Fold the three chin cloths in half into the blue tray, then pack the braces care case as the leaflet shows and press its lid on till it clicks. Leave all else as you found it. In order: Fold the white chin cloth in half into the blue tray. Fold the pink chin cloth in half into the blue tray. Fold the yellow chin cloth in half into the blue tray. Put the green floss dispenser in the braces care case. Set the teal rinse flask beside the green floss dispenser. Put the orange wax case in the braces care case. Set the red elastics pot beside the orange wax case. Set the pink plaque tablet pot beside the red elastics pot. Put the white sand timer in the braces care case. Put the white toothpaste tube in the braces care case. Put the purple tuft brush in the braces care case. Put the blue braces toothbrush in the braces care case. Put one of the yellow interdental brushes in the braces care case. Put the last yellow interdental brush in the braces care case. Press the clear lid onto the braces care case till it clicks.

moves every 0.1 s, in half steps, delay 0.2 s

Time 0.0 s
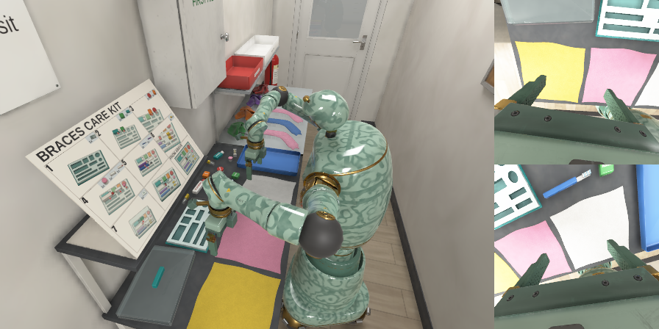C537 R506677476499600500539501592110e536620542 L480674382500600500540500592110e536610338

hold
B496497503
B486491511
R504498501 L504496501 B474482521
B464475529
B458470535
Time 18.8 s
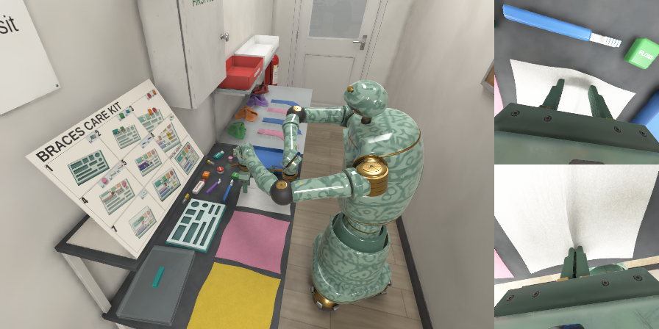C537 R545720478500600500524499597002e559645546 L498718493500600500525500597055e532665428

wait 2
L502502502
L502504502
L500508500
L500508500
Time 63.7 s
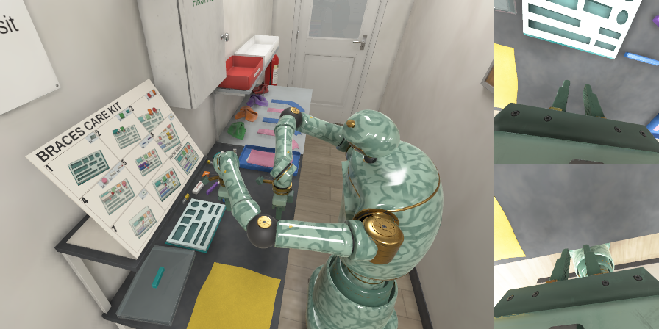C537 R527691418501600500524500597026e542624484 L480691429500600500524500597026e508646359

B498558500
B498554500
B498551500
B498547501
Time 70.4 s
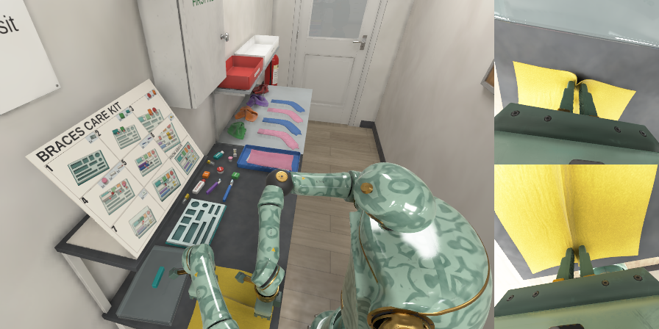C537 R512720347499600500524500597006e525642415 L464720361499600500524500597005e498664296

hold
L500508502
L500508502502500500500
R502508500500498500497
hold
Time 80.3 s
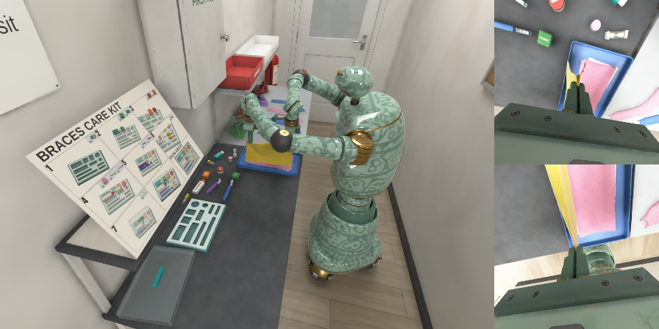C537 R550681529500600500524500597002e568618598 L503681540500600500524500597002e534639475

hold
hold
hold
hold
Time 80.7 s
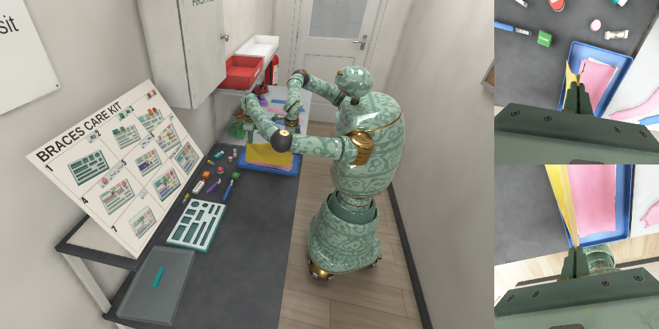C537 R550681529500600500524500597002e568618598 L503681540500600500524500597002e534639475

hold
hold
hold
hold
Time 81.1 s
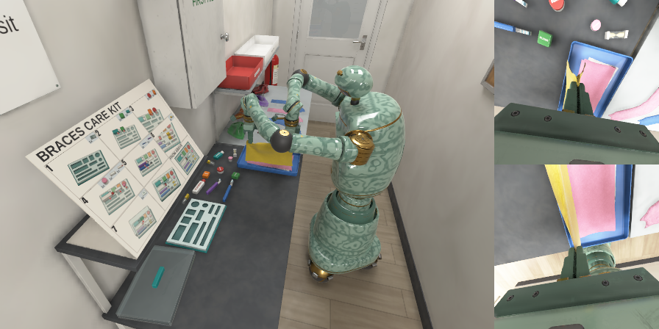C537 R550681529500600500524500597002e568618598 L503681540500600500524500597002e534639475

hold
hold
R500504500 L500504500
R500512500 L500512500
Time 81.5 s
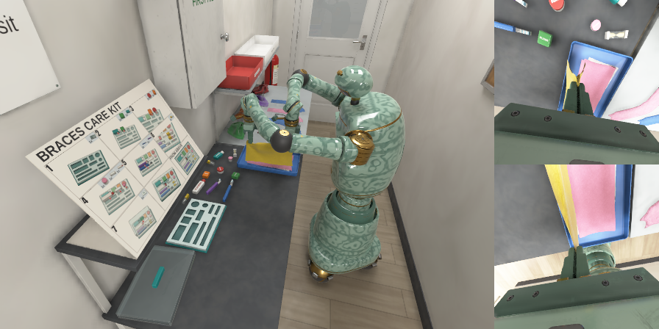C537 R550681529500600500524500597002e568618598 L503681540500600500524500597002e534639475

R500520502 L500520502
R500526502 L500524502
R500530502498500500500 L500530502
R501534504 L500534502498500500500
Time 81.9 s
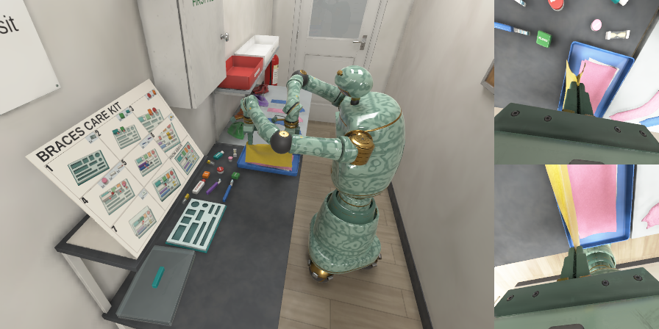C537 R550684529500600500524499597002e567620598 L503685541500600500524500597002e533641475

R504532507496500501500 L502532508
R505530511496500501500 L505530513497500503500
R506524519494500501500 L506522519495500503500
R508518525494500501500 L508516525492500502500
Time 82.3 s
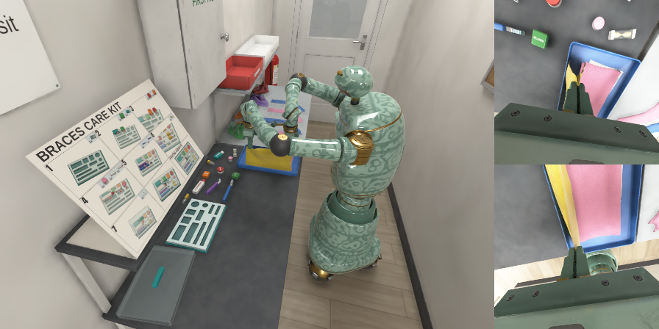C537 R550692530500600498524502597002e566624601 L503692542500600499524501597002e533645477

R509512531494500501500 L508514529492500502500
R511512532494500501500 L509512533494500501500
R511514530492500502500 L509514531494500501500
R508516529492500502500 L510516528492500502500
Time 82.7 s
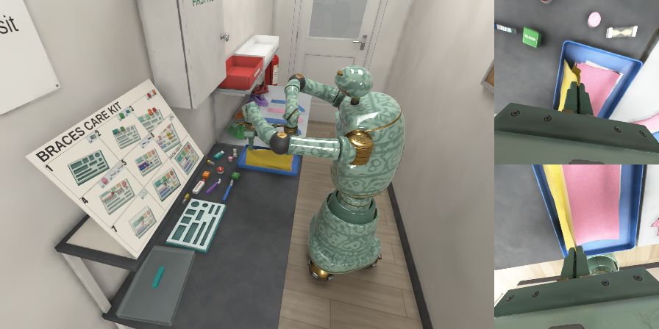C537 R551696536499600494524506597002e567627610 L504696547498600493524507597002e534646485

R508518527492500502500 L510518526493500504500
R508518525492500502500 L508520527493500504500
R510518525492500502500 L508520525492500502500
R508520527492500502500 L508518525490500502500
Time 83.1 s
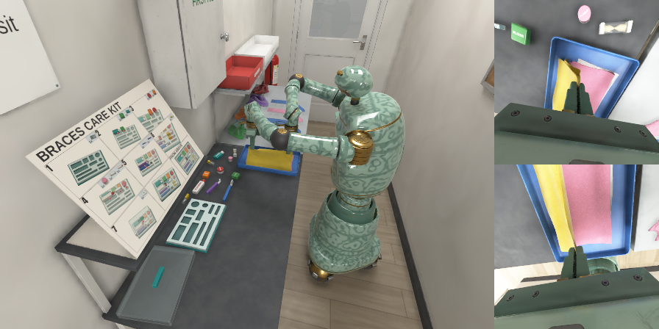C537 R553700542497599488524512596002e569631619 L506699553497599488524512596002e536647494

R508520525490500502500 L508520525490500502500
R508520525490500502500 L508522525490500502500
R507520523490500502500 L508522525493500504500
R507520523492500502500 L508522525493502504500
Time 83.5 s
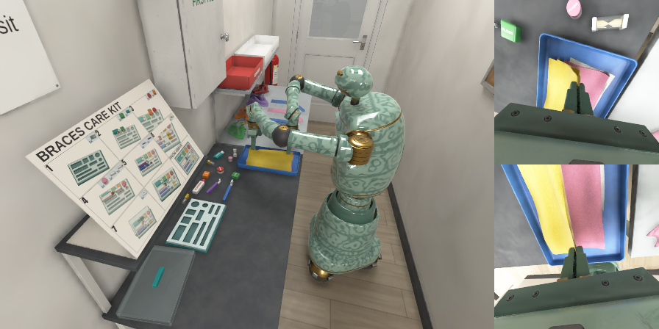C537 R554704548496598481524519595002e572636628 L507704559496598481523519595002e539649504

R509522523492500502500 L507522523492502502500
R507522523492500502500 L509522523492500502500
R507520521494500501500 L507522521494500501500
R506518517494500501500 L506520517495500503500
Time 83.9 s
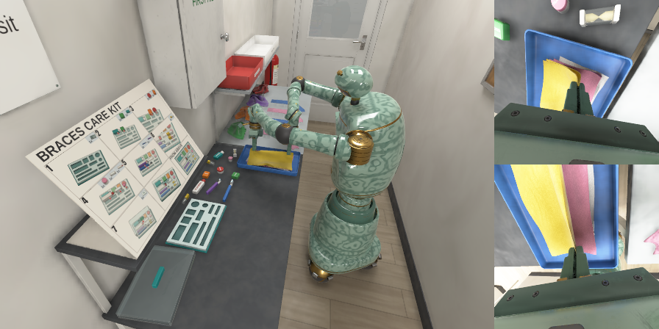C537 R556709553494597475523526594002e577640636 L509709564494597475523525594002e545652514

R505516513 L505516513
R504512509498500502500 L504512509496500501500
R501504504498500502500
hold
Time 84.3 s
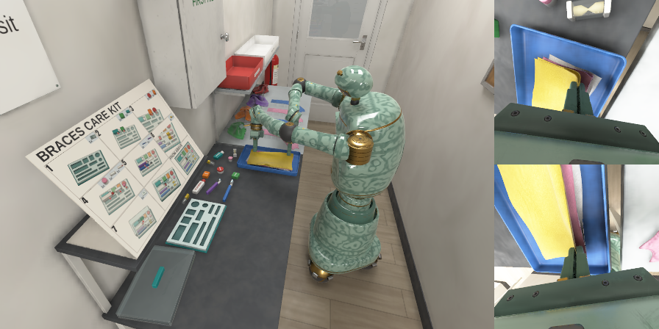C537 R557713557493596472523529593002e579643640 L510713568493596472523529593002e550655521

hold
hold
R502498502502500500524 L500498502502500500524
R502496502504500499500 L501496504504500499500
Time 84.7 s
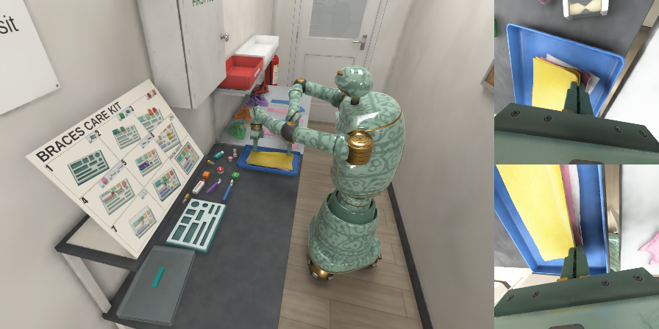C537 R557714557493596471523530593002e580644640 L510713568493595471523530593002e550655522

R503494503504500499500 L501494504506500499500
R503492503505500497500 L501494504506500499500
R503492505505500497500 L501492506506500499500
R503492505506500499500 L504490507506500499500
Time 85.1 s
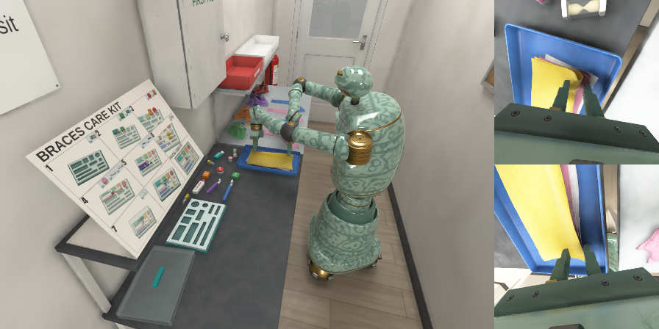C537 R557713558493596474523527593026e579642639 L510713569494596474523527594026e549655520

R503492505506500499500 L504490507506500499500
R501492506504500499500 L503492503
L502496502502500500500
hold
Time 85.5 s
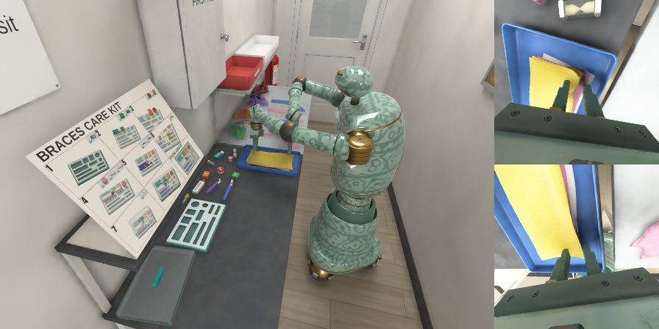C537 R557711559495597478524523595026e579640639 L510711571495597478524523595026e548654519

hold
hold
R502492500502500500500 L500488500502500502500
R502484500506500499500 L500476500506500501500
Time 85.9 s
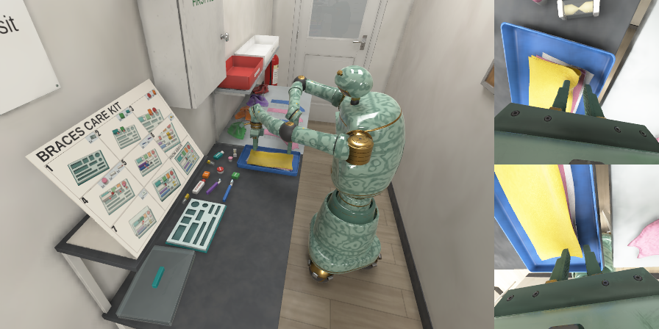C537 R557711559495597478523523595026e579640639 L510711571495598478524522595026e548654519

R502474500508500498500 L502466500510500498500
R502468500510500498500 L500458498510498498500
R500464500510500498500 L499458496510498498500
R500464498508500498500 L498460490508500498500
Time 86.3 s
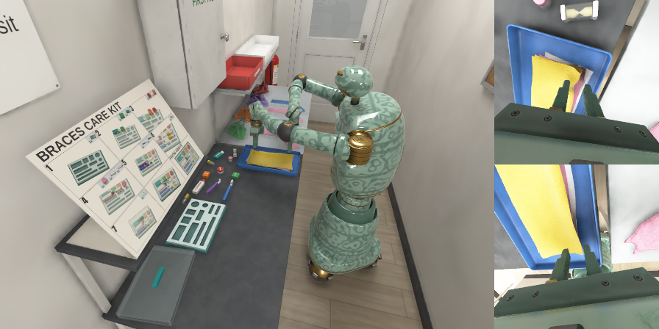C537 R557706559496599483524517596026e578635636 L510705571496599484523516596026e544650514

R498466492508500498500 L494460483508500498500
R495466489508500498500 L493462477506500499500
R492466483508500498500 L492464471506500499500
R489468480508500498500 L488466466506500499500
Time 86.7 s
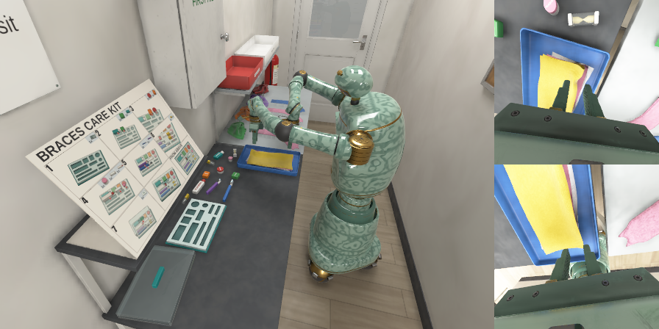C537 R557698558498599489524511596026e577629632 L509696567497599490523511597026e541646506

R489470476506498499500 L485468458508500498500
R486470472506500499500 L483470452507500496500
R482472467508500500500 L482474445505500497500
R482476465508500498500 L479478441506500499500
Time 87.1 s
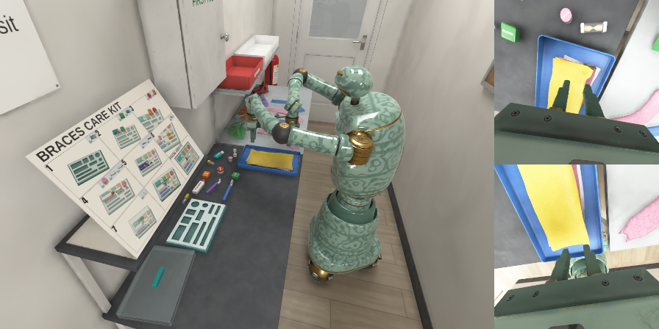C537 R554692553499600494524506597026e574624625 L506690559498600495523505597026e536643495

R482478465506500499500 L479484441
R484482467504500499500 L480488445504500499500
R488486474504500501500 L484492454504500499500
R491490479 L488496466504500499500
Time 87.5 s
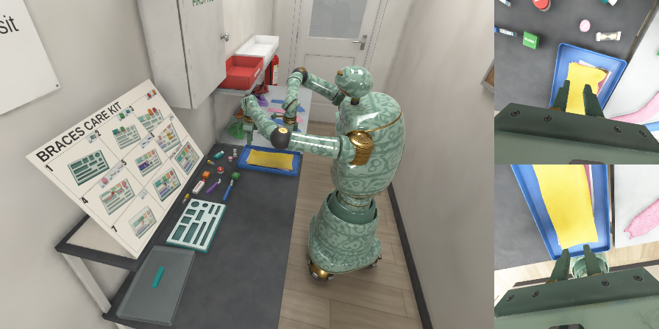C537 R550687545500600499524501597026e571620614 L501686546499600499524502597026e534642482

R495496489 L496498482
R500498498500500500500
hold
hold
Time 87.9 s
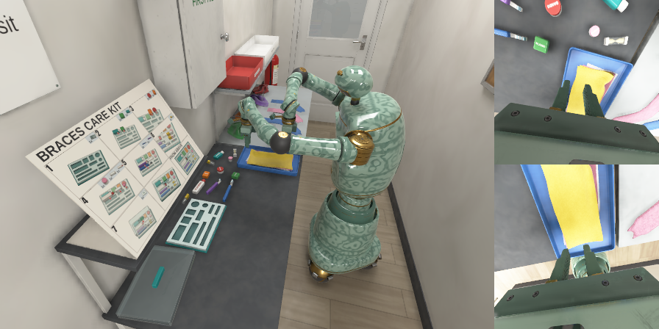C537 R549686543500600500524500597026e570619611 L500686542500600501524500597026e533642478

L506504509500500500492
L510510518
L515516530
L520522536498500500492
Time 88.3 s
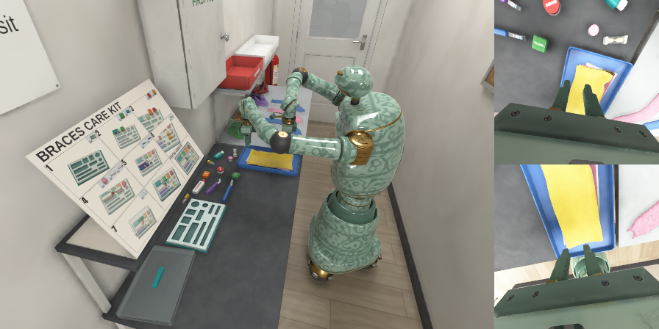C537 R549686543500600500524500597026e570619611 L501687544500600500524500597018e534643479

L523530540
L524534542500500500496
L521536540
L522540536500500500497
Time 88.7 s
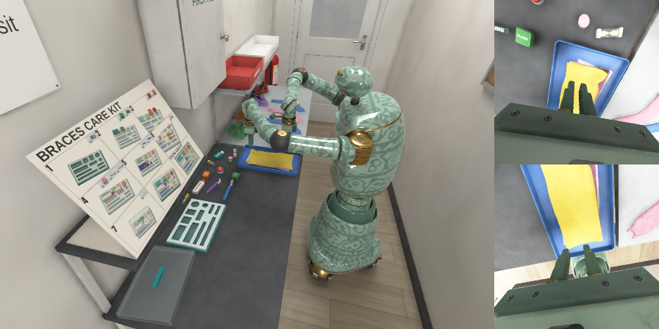C537 R549686543500600500524500597026e570619611 L505693552500600500524501597003e534646486

L521542532
L519542529
L515542523
L514540517
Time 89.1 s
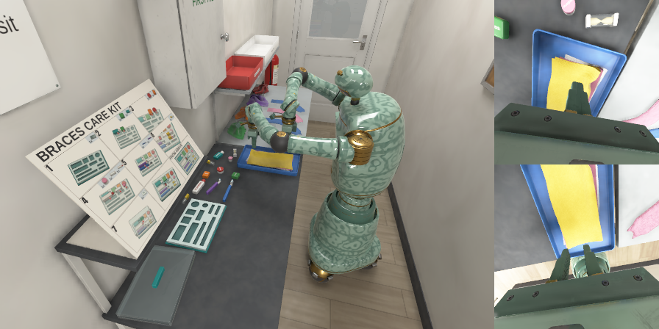C537 R549686543500600500524500597026e570619611 L509703559500600499524501597000e535651492

L511532512500500500500
L508524508
L505512503
hold
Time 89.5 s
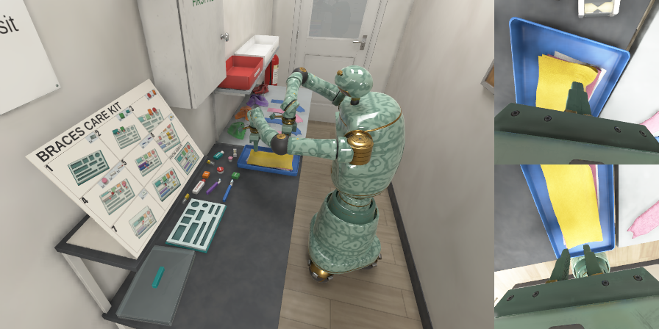C537 R549686543500600500524500597026e570619611 L511710563500600499524501597000e536656494

hold
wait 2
L502500502
L502502502
L501506504
